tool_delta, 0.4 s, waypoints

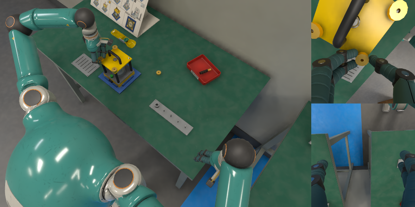R 184 764 138, 0 100 1, -76 -1 65, 126, tips 0 -75 146, 12 74 147, -12 74 147. L -274 816 654, 0 100 0, -19 0 -98, 19, tips 0 18 145, 12 -17 146, -12 -17 146. Base. Camera 968, -2 89 46, 100 2 0

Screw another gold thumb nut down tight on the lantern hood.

R500500500i500500500 L501499500500500401503t500501500i500499500m500499500 B500500500
